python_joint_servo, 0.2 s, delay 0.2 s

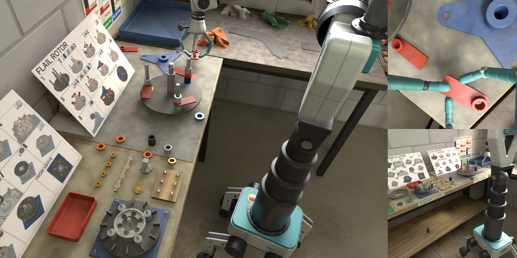R joints 73 61 -85 95 90 -76 104, 556 -364 821, -6 18 -98, 29 -94 -19, 25, tips 0 -11 159, 22 6 165, -22 6 165. Torso joints 373. Base. Camera 112 736 1624, 24 -64 -73, -91 -41 5
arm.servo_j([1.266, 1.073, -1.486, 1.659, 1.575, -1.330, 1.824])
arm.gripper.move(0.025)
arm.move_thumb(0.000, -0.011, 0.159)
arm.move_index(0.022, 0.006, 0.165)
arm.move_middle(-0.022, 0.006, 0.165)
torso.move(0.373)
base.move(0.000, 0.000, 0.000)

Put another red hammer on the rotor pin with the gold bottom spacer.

arm.servo_j([1.301, 1.058, -1.470, 1.715, 1.576, -1.378, 1.894])
arm.gripper.move(0.011)
arm.move_thumb(0.000, -0.011, 0.160)
arm.move_index(0.005, 0.003, 0.157)
arm.move_middle(-0.005, 0.003, 0.157)
